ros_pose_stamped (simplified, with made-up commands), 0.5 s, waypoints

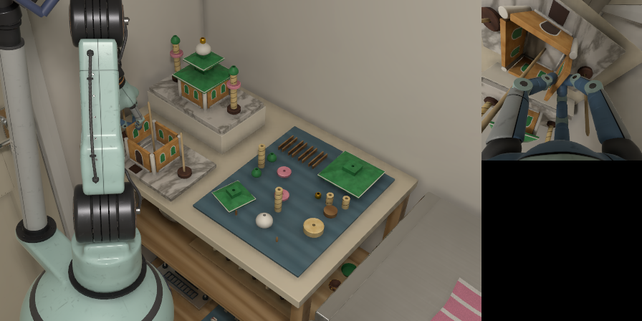R 300 363 111, 23 -6 -97, -5 100 -7, 5, tips 0 -16 147, 7 4 147, -7 4 147. Base. Camera -419 -787 1180, 52 53 -67, 71 -70 0
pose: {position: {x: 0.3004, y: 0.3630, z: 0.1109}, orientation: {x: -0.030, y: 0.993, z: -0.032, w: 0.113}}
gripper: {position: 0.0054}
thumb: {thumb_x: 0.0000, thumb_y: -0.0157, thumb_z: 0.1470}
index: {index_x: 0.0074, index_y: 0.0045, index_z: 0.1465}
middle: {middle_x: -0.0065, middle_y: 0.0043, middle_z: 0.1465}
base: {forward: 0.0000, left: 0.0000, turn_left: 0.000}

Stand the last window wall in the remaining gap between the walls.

pose: {position: {x: 0.3008, y: 0.3633, z: 0.0806}, orientation: {x: -0.030, y: 0.993, z: -0.031, w: 0.114}}
gripper: {position: 0.0000}
thumb: {thumb_x: 0.0000, thumb_y: -0.0103, thumb_z: 0.1442}
index: {index_x: 0.0053, index_y: 0.0014, index_z: 0.1451}
middle: {middle_x: -0.0033, middle_y: -0.0005, middle_z: 0.1439}
base: {forward: 0.0001, left: 0.0000, turn_left: 0.000}
